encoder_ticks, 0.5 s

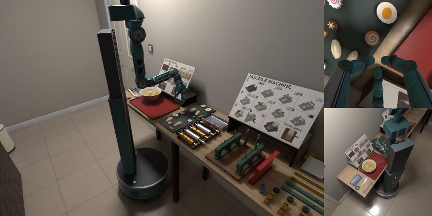R joints -10 -6 110 -37 -86 -114, 382 -12 106, 4 1 -100, -52 85 -2, 16, tips 0 -16 153, 14 8 152, -14 8 153. Torso joints 833. Base. Camera 97 -1342 836, 8 86 -50, 99 -12 -5
1930,1978,3304,1627,1068,753,16,0,-16,153,14,8,152,-14,8,153,833,0,0,2048

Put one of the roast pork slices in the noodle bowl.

1994,2174,3046,1733,1268,528,59,0,-37,153,32,19,152,-32,19,153,833,0,0,2048
